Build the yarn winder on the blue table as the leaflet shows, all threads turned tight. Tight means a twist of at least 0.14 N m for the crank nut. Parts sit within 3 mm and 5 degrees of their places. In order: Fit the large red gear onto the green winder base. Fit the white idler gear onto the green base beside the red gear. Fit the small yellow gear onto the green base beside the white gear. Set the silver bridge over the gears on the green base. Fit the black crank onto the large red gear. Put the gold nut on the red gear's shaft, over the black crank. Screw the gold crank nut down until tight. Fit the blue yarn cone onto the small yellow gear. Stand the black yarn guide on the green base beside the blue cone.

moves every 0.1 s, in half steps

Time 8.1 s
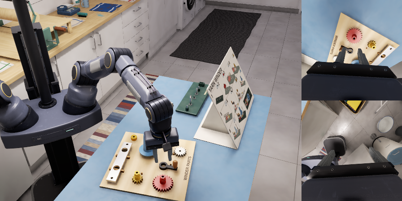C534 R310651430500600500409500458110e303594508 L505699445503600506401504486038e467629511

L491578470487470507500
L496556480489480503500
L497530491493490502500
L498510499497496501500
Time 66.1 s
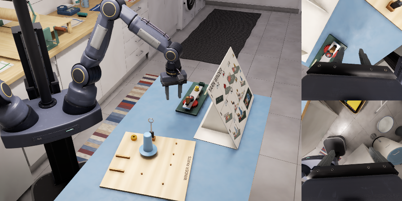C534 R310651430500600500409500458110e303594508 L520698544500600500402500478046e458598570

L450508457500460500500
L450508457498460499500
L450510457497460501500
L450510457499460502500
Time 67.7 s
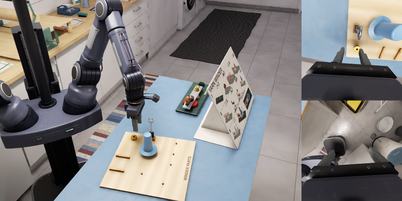C534 R310651430500600500409500458110e303594508 L480709509501600500476500403046e456597559

L472536477499478502500
L485530489499488502500
L495516496
hold
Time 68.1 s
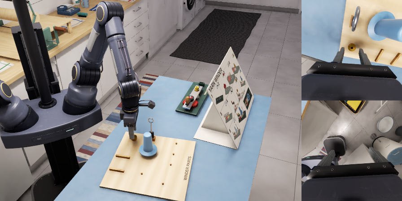C534 R310651430500600500409500458110e303594508 L475716504500600500490500400046e457598553

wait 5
L501500503
hold
hold
hold
L499508502
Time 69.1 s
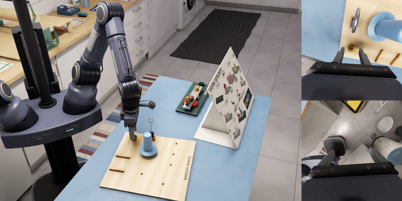C534 R310651430500600500409500458110e303594508 L475716504500600500490500400046e458598553

L502518501
L502526501
L500526500
L499518502
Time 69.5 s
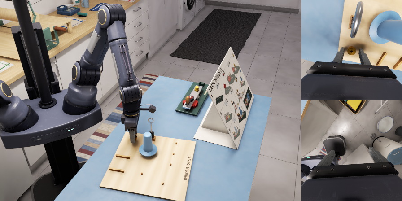C534 R310651430500600500409500458110e303594508 L475721504499600500490500401046e459600549

hold
hold
hold
L499498502498500499460
L499498502498500499460
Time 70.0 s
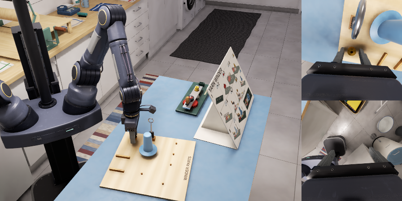C534 R310651430500600500409500458110e303594508 L475722504500600500490500401046e460600549

L499500502500500500460
hold
L499498502500500500469
hold
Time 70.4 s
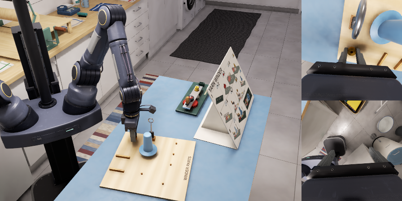C534 R310651430500600500409500458110e303594508 L475722504500600500490500400026e460600549

L499490502
L500476500
L500460508500494500500
L500450521500488500500
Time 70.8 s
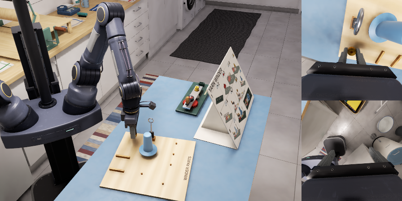C534 R310651430500600500409500458110e303594508 L475718505500600500491500400026e458599552

L505450539500478500500
L512456554500468500500
L519468560500462500500
L525474560500460500500
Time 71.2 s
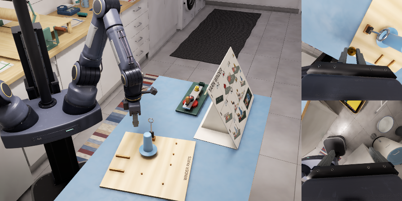C534 R310651430500600500409500458110e303594508 L478708516500600499515499401026e453595564

L532478560502458501500
L535482555502460501500
L538484554500460500500
L540484552500460500500
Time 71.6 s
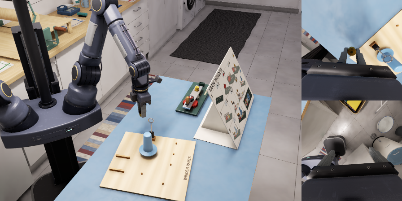C534 R310651430500600500409500458110e303594508 L486705526500600500543500410026e450594572

L543484549500460500500
L546486548500462500500
L548486546501462498500
L547488544501460498500
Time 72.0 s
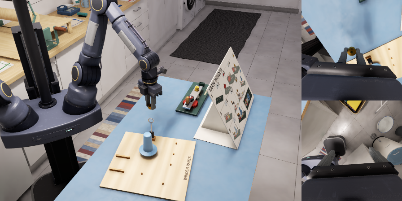C534 R310651430500600500409500458110e303594508 L496702536500600500566500425026e449594574

L550488543500460500500
L550488541500460500500
L553488539500460500500
L553488539500460500500
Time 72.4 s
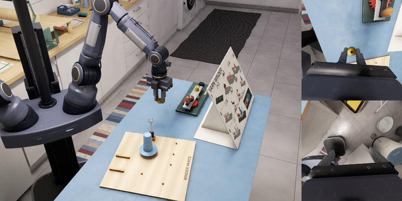C534 R310651430500600500409500458110e303594508 L507700544499600500585500447026e450594573

L553490539500460500500
L553490537501460498500
L553490537501460498500
L554490536500460500500
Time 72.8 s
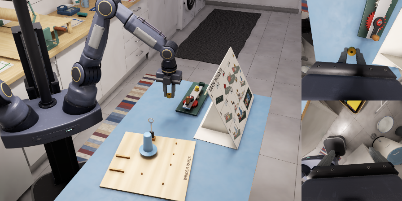C534 R310651430500600500409500458110e303594508 L518698551500600500596500473026e454596569

L554490536500460500500
L556492534500462500500
L554492534501462498500
L554494534501460498500
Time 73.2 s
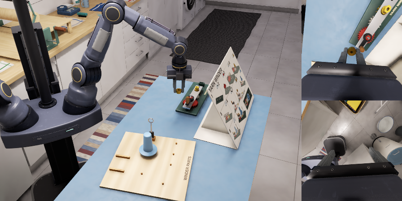C534 R310651430500600500409500458110e303594508 L530696557500600500600500502026e461599565

L554494534501460498500
L554498534500460500500
L552500529498464499500
L544504526498468499500
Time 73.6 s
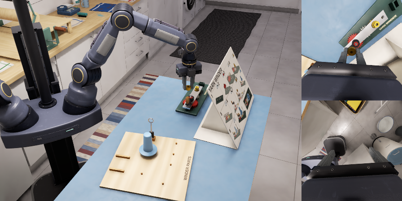C534 R310651430500600500409500458110e303594508 L540696563500600500597500526026e469604560

L530504518501478498500
L514502509
L501500503
hold
